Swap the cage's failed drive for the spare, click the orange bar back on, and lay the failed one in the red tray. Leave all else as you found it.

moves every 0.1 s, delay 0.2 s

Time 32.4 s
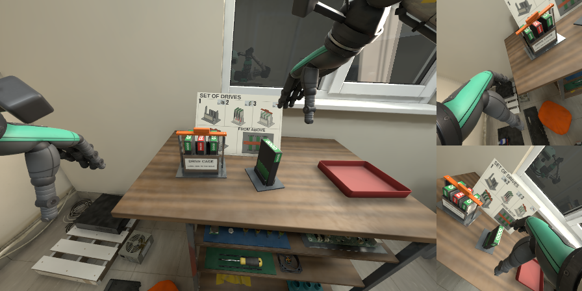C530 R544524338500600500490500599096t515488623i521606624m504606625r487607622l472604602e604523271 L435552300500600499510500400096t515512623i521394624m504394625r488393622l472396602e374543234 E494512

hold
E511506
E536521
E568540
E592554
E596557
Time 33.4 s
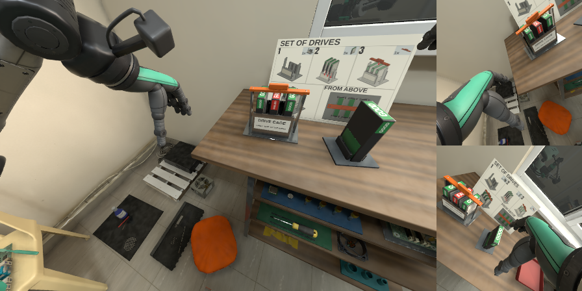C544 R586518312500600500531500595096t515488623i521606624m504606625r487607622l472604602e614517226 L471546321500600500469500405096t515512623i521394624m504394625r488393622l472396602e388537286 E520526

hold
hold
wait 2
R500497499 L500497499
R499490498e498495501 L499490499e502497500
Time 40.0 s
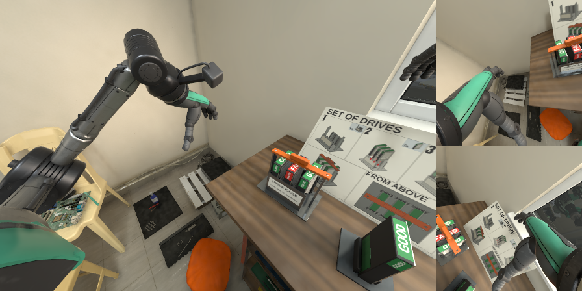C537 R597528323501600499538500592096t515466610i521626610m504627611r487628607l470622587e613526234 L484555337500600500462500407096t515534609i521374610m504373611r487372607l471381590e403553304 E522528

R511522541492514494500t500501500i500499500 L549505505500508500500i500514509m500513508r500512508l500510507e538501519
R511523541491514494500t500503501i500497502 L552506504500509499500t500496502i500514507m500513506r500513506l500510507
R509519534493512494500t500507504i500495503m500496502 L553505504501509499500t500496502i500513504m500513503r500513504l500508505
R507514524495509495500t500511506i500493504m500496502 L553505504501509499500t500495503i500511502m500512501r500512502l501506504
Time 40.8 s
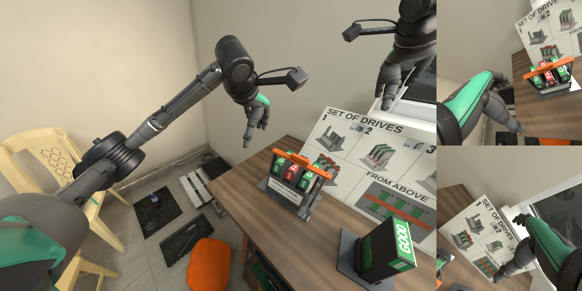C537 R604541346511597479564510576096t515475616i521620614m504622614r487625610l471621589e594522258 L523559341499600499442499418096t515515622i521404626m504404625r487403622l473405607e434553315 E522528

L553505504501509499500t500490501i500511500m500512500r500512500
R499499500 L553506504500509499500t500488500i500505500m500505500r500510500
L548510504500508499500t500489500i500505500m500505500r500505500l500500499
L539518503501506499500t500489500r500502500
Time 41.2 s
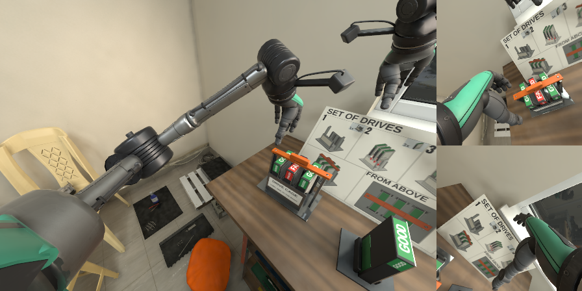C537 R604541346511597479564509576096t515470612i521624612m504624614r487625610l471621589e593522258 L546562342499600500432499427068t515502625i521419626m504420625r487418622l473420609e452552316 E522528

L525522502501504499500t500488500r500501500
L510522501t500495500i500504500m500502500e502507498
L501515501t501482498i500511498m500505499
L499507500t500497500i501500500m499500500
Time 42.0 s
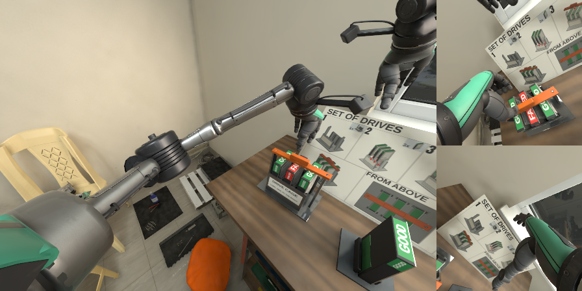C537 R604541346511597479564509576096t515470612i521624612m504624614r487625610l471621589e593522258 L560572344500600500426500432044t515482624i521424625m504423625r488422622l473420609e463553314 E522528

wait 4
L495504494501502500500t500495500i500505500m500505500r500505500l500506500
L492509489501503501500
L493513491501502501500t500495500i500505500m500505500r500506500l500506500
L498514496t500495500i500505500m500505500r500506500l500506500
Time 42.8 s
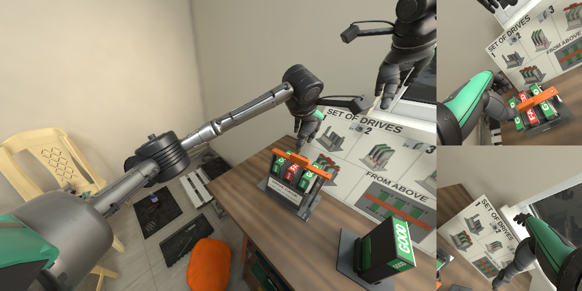C537 R604541346511597479564509576096t515470612i521624612m504624614r487625610l471621589e593522258 L559573343500600500426500433044t515483625i521424625m504424625r488423622l473421609e462554314 E522528

L500517500t500496500i500505500m500505500r500506500l500505500
L500518500t500496500i500505500m500505500r500506500l500505500
L500515500t500495500i500505500m500505500r500506500l500505500
L500511500t500495500i500505500m500505500r500506500l500505500
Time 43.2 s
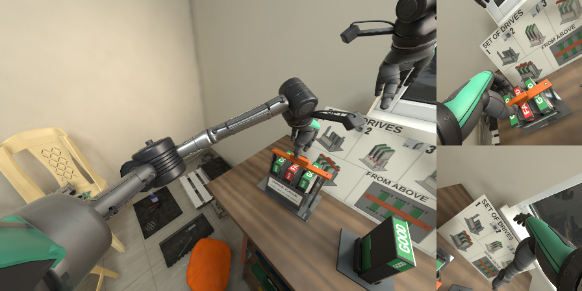C537 R604541346511597479564509576096t515470612i521624612m504624614r487625610l471621589e593522258 L558579341499600501425500434031t515477625i521431625m504431625r488431622l473429609e459558313 E522528

L500507500t500495500i500505500m500505500r500506500l500505500
Lt500495500i500505500m500505500r500506500l500505500
L500501499t500495500i500505500m500505500r500506500l500505500
Lt500495500i500505500m500505500r500506500l500504500
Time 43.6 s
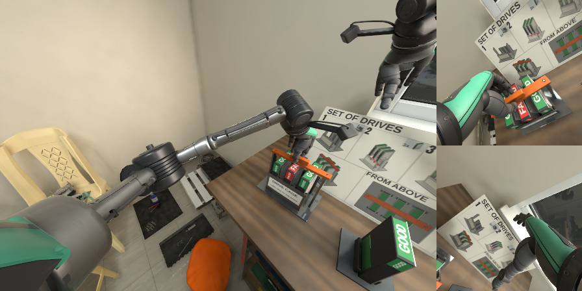C537 R604541346511597479564509576096t515470612i521624612m504624614r487625610l471621589e593522258 L558584341499600501425500434020t515471625i521437625m504437625r488438622l472435609e459560313 E522528

Lt500495500i500505500m500505500r500506499l500505500
Lt500492498i500504499m500502499r500503499l500505500
Lt502476491i499511496m500505497r501505498
Lt505462481i499519491m500509495r501507497
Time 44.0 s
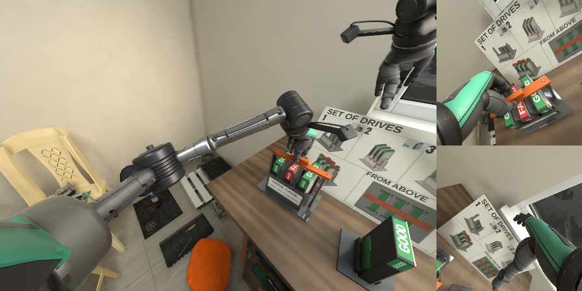C537 R604541346511597479564509576096t515470612i521624612m504624614r487625610l471621589e593522258 L558584341499600501425500434011t515468625i521441626m504442626r487443623l472441609e459560313 E522528

Lt506459477i499521489m501511494
Lt505459477i499523489m501513494r501508497l500501500
L500498500l500502500
L500490500
L500481499
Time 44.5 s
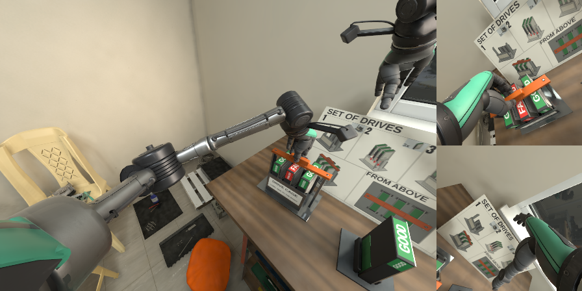C537 R604541346511597479564509576096t515470612i521624612m504624614r487625610l471621589e593522258 L557585340499600501424500435008t516465624i521442625m505442625r487443622l472445609e459560313 E522528

L499469497
L497466493t503463480i498523489
L490475477t501470486i498520492m500509496r501505498
L482490460t500471487i498519492e485502502
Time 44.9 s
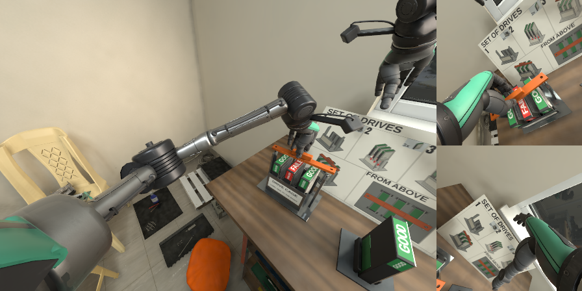C537 R604541346511597479564509576096t515470612i521624612m504624614r487625610l471621589e593522258 L557578340499600501425500434007t517464624i521441626m504443625r487445622l472447609e460557313 E522528

L478500451t500469485i499520491e481507501
L478504448t501466483i501524490m501510496
L479509448t501462480i500526488m501511495
L481514449t501460478m501512494r501505498
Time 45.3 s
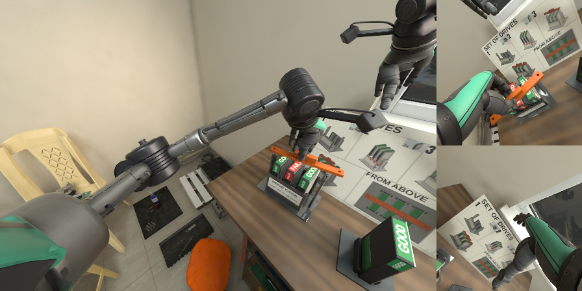C537 R604541347511597479564509576096t515470612i521624612m504624614r487625610l471621589e593522258 L551572326500600502425501434007t518464624i520441626m504443625r488447621l472447609e455557314 E522528

L484521451
L487528453499500500500t501461478i498526487
L491536459
L496543468e496520492
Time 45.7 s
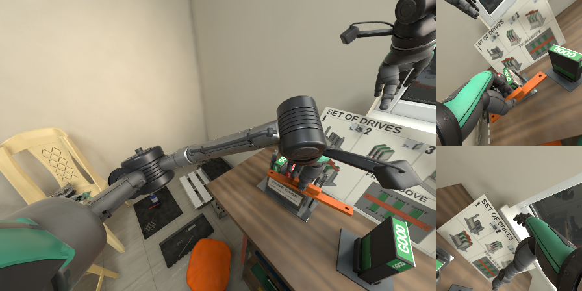C537 R604541347511597479564509576096t515470612i521624612m504624614r487625610l471621589e593522259 L544577305500600502425501434007t518464624i521441626m505443625r488447622l472447609e451563313 E522528

L504549481499500500500t499464481i498525489m500511495e496519492
L509552492t497471486i498521491m500509496r500503499e495519490
L509551499t497470486e494518490
L506549500t498466483i499524489m500510495r500504498e493516490
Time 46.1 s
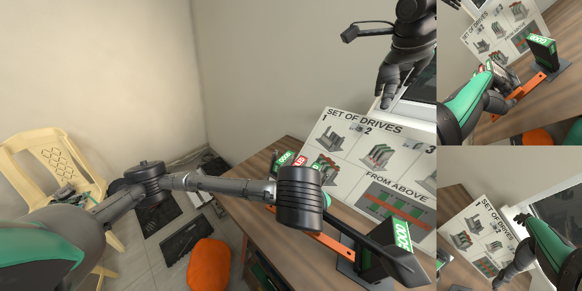C537 R604541346511597479564509576096t515470612i521624612m504624614r487625610l471621589e593522259 L542594291500600501425501434007t518464624i522441626m505443625r488447622l472447609e449572309 E522528

L503546501t500463480i503526488m500511494r501504498e492515491
L501540501t501461479i502527487m501512494r501504498e492512491
L500530500e494509493
L500520500t500461479e496506496
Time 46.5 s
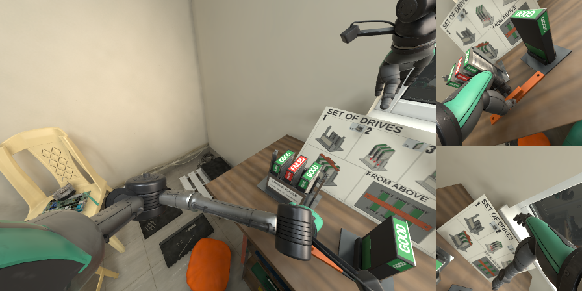C537 R604541346511597479564509576096t515470612i521624612m504624614r487625610l471621589e593522258 L545615291500600500424500434007t517464624i520441626m504443625r487446622l472447609e447579305 E522528

L500510500
Lt498467484i498522490m500510495r501505498
Lr501504498
Lt499464481i499524489
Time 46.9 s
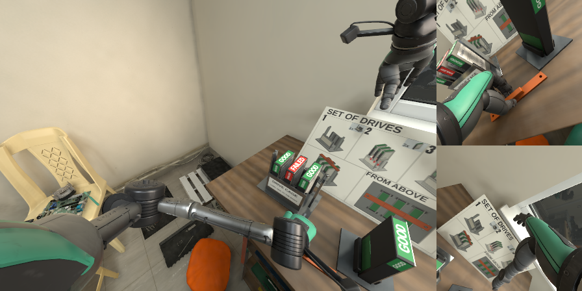C537 R604541346511597479564509576096t515470612i521624612m504624614r487625610l471621589e593522259 L545624291501600500424501435007t517465624i522442626m505443625r488446622l472447609e445581303 E522528

Lt499470487i503521491m500508496
Lt500489497i501507498m500503499r500502500
Lt500501500i498500500m500499500r500499500
Li495498500m500498500l500498500
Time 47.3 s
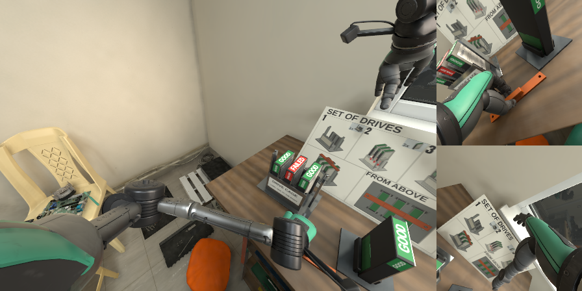C537 R604541346511597479564509576096t515470612i521624612m504624614r487625610l471621589e593522259 L545624291501600500424501435008t516465624i521441626m504443625r488446622l472447609e445581303 E522528

Lt499501499i499498500m500498500r500498500l500497500
Lt499501499i499497499m500497500r500497500l500496500
Lt499505499i499494499m500494500r500492500l500493500
Lt499511500i501490500m500487501r500491499l500489500
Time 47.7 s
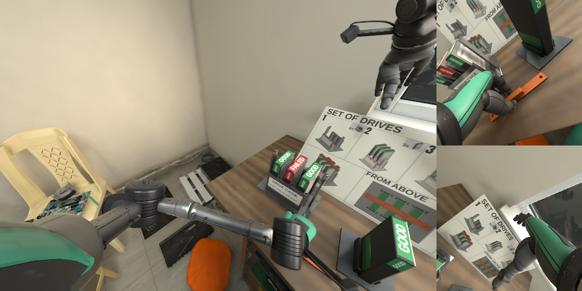C537 R604541346511597479564509576096t515470612i521624612m504624614r487625610l471621589e593522259 L545624291501600500424501435012t517468625i519440626m504442625r488444622l472445609e445581303 E522528

Lt499514500i502486500m500482500r500488500l499482501
Lt499516500i502484500m500483500r500486500l500483501
Lt500516500i501483500m500484500r500481501l498479500
Lt500517500i501482500m500484500r500478500l500481498
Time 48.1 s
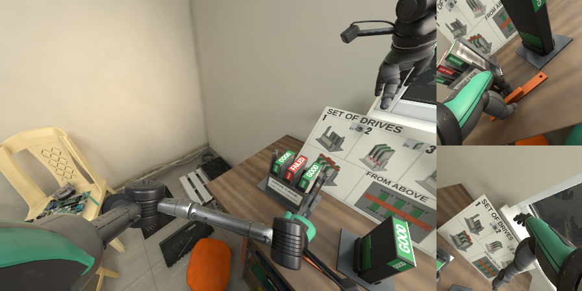C537 R604541346511597479564509576096t515470612i521624612m504624614r487625610l471621589e593522258 L545624291500600500424500435032t515477624i519430625m504430625r488435621l472433609e445581303 E522528

Lt500518500i501483500m500483500r500482500l501481496
Lt500517500i501482499m500482500r500483499l502485494
Lt500518498i500483497m500482499r500483499l501487493
Lt500517494i500483493m500482495r500482496l500486492
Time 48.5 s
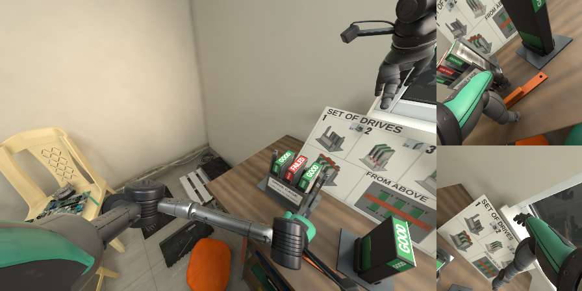C537 R604541346511597479564509576096t515470612i521624612m504624614r487625610l471621589e593522258 L545624291500600500424500435074t515497624i521408626m504409625r488410622l471407608e445581303 E522528

Lt500516492i500484491m500483491r500481492l499484489
Lt499516490i500486491r500482490l498483487
Lt499511493i500490493m500489492
Lt501507496r500492495
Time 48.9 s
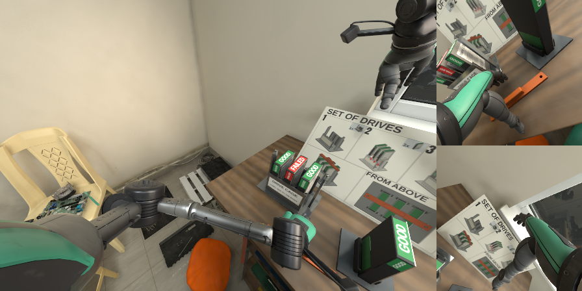C537 R604541346511597479564509576096t515470612i521624612m504624614r487625610l471621589e593522258 L545624291500600500424500435096t515520619i521387620m504386621r488389618l472392600e445581303 E522528

Lt501504498l500497497
Lt501501498i500499499
hold
hold
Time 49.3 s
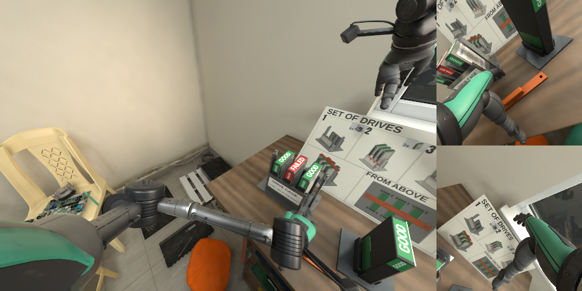C537 R604541346511597479564509576096t515470612i521624612m504624614r487625610l471621589e593522258 L545624291500600500424500435096t515530613i521377613m504376613r488375610l471381590e445581303 E522528

hold
hold
R498501499 L500499500
R490506498 L500497500
R479512497 L500494500
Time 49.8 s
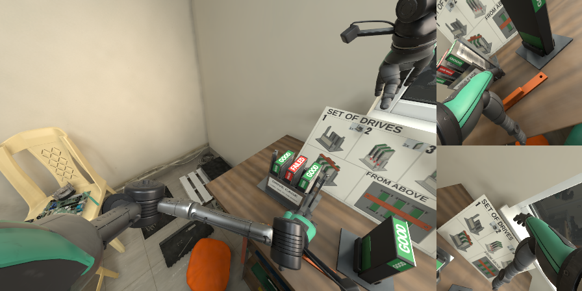C537 R604541346511597479564509576096t515470612i521624612m504624614r487625610l471621589e593522258 L545624291500600500424500435096t515531612i521376612m504375613r488375610l471380589e445581303 E522528

R466520496 L500485499
R457526495500501500500 L499475500
R453529494 L494463503500499500500
R451529494 L488456507500498501500
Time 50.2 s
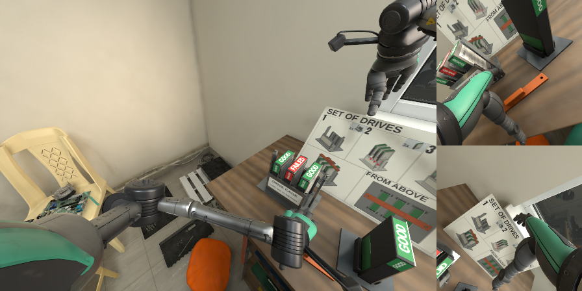C537 R596546345511597479564509576096t515470612i521624612m504624614r487625610l471621589e594524258 L545621291500600500424500434096t515531612i521376612m504375613r488375610l471380589e445581304 E522528

R451529494500501501500 L475461515501495502500e487482511
R451529494 L464471523501493503500e474482510
R450530494 L457478528501492504500e465484506
R452530495 L456480529501491504500e463485503
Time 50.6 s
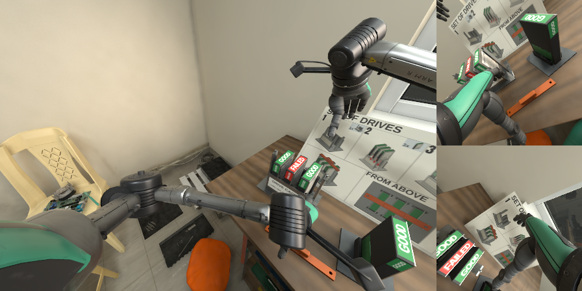C537 R576558343511597480565508575096t515470612i521624612m504624614r487625610l471621589e593530260 L539606294500600501427500432096t515530612i521376612m504375613r488375610l471380589e443575307 E522528

R464533496e488508508 L455481529501491504500e462484501
R477537497e493509505 L455481528501491504500e462483498
R490532498500501501500 L456481528501491504500e462482496
R496525499 L457481529501491504500e463480494
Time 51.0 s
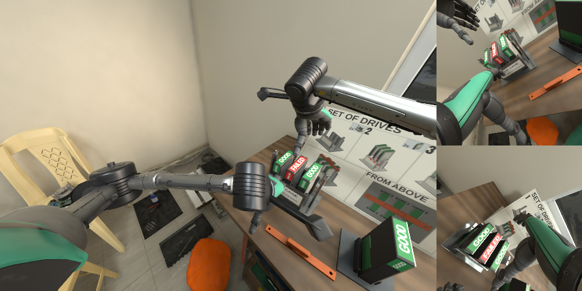C537 R557572341511597479566508575096t515470612i521624612m504624614r487625610l471621589e588535265 L521597306495600502436498423096t515530612i521376612m504375613r488375610l471380589e428569309 E522528

R500514499 L456482529500492504500
L456481528500492504500
L456481528501491504500
L456481528501491504500
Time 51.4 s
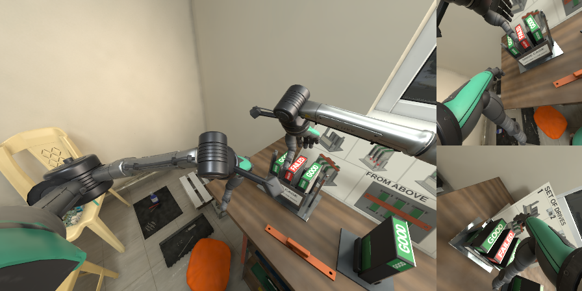C537 R555583341510597479566509574096t515470612i521624612m504624614r487625610l471621589e587539265 L503589318490599502446496416096t515530612i521376612m504375613r488375610l471380589e412561306 E522528

L456481529500491504500
R500500500 L457481529500491504500
L457480529500491504500
L457481528500492504500
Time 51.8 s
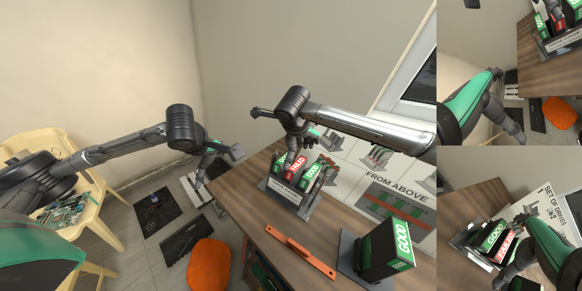C537 R555583341510597479566509574096t515470612i521624612m504624614r487625610l471621589e587539265 L484581330484599501458494410096t515530612i521376612m504375613r488375610l471380589e398553300 E522528

L458482527500492504500
L461483525500492503500
L469486520500494502500
L479491513500496502500
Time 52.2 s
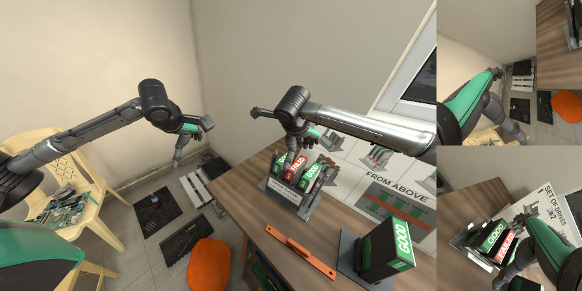C537 R555583341510597479566509574096t515470612i521624612m504624614r487625610l471621589e587539265 L466574342479598498470492405096t515530612i521376612m504375613r488375610l471380589e390546293 E522528

L490495507
L497498502501499501500
hold
hold
